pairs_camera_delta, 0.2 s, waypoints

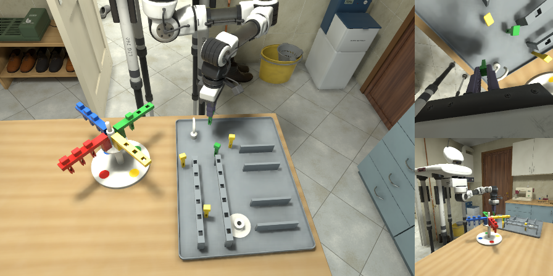R 12 -91 897, -5 64 77, -35 71 -61, 14. Base. Camera 761, 5 -63 -78

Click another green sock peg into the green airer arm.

position x=-7 y=-21 z=-35 rotation rx=+1.0 ry=-6.3 rz=-7.4 grip=-14 | base forward=+0 left=+0 turn_left=+0.0
